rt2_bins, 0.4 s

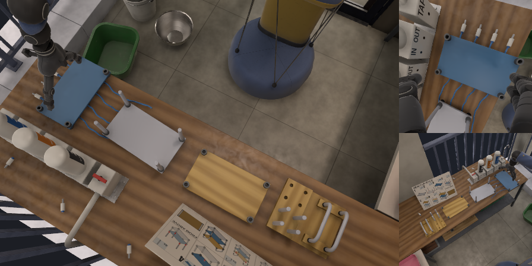R 956 -574 136, 17 -5 -98, -96 -26 -15, 152, tips 0 -104 168, 15 103 170, -15 103 169. Base. Camera 1143 88 1112, -25 -14 -96, -48 88 0

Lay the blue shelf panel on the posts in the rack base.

0 123 120 116 147 131 8 0 128 128 128 128 128 128 128 128 128 128 128 128
